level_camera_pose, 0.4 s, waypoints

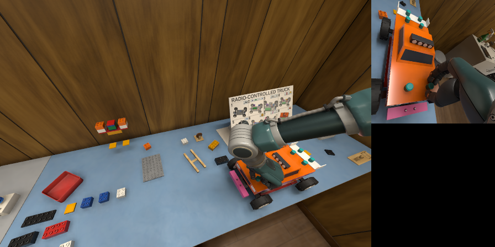R 262 445 196, 4 100 -1, 97 -4 -24, 18, tips 15 30 124, 24 63 125, 7 64 126, -10 41 59, -22 40 53. Base. Camera 1399, 0 67 74, 100 0 0
R566611299504600499597496476018t500500500i500500500m500500500r500500500l500500500 B500500500

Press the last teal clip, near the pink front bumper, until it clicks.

R566610299504600499597496476018m500500499r500500505l500499505
